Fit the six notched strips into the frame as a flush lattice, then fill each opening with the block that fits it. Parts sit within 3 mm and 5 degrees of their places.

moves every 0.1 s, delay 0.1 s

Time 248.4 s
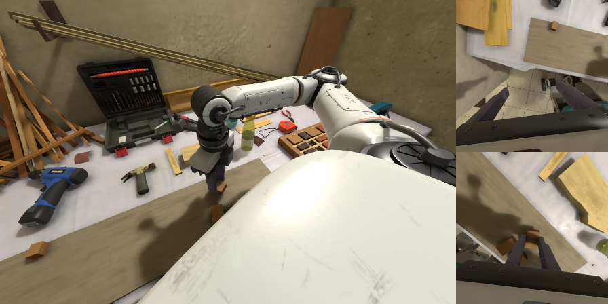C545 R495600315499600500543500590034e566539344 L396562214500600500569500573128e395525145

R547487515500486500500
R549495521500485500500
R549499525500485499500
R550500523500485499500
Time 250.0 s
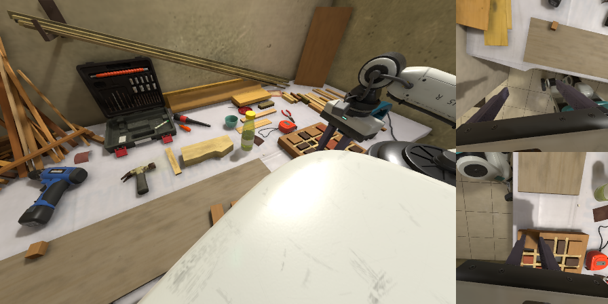C545 R584595335499600499460500591034e623538271 L396562214500600500569500573128e395525145

R510513503
R501509501
hold
R500500500
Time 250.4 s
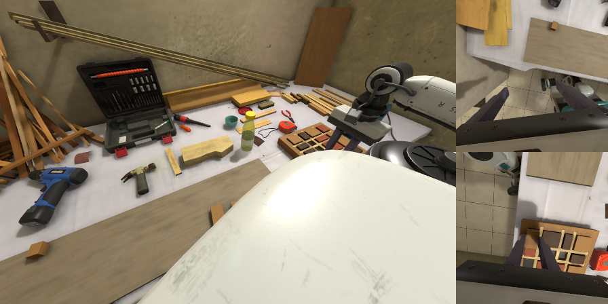C545 R589600336500600499455500589034e623539270 L396562214500600500569500573128e395525145

hold
hold
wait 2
R499501501501499500500
R499502502
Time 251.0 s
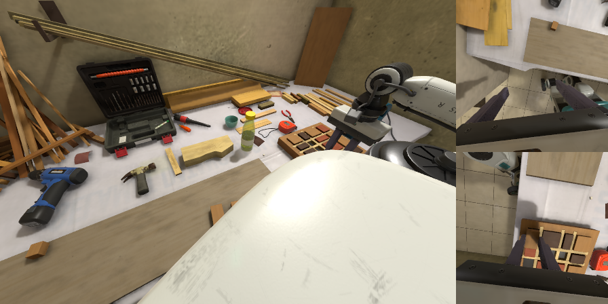C545 R589600336500600500455500589034e623539270 L396562214500600500569500573128e395525145

R500504501
R500505501
R500506501
R500506500
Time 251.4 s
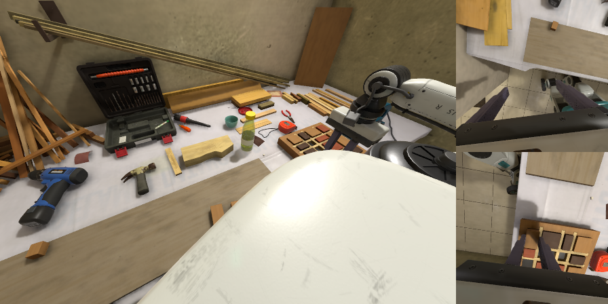C545 R588602337499600500454500589034e623539270 L396562214500600500569500573128e395525145

R500505499
R501504499
R500504499
R500505500
